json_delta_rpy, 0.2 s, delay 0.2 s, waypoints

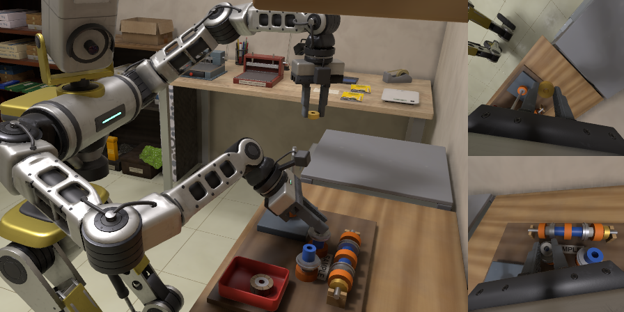R 601 -41 83, 75 16 -64, 21 -98 0, 22. L 537 199 234, 0 0 -100, 90 44 0, 29. Base. Camera 648 -786 554, -27 87 -41, 95 31 2

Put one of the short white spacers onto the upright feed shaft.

{"right": {"position": {"x": -4.7, "y": 4.9, "z": 36.8}, "rotation": {"roll": 0.0, "pitch": -0.1, "yaw": -0.3}, "grip": 0.00}, "left": {"position": {"x": 0.6, "y": 0.4, "z": -0.7}, "rotation": {"roll": 0.2, "pitch": 0.0, "yaw": -0.2}, "grip": 0.00}, "base": {"forward": -0.6, "left": -0.1, "turn_left": 0.0}}
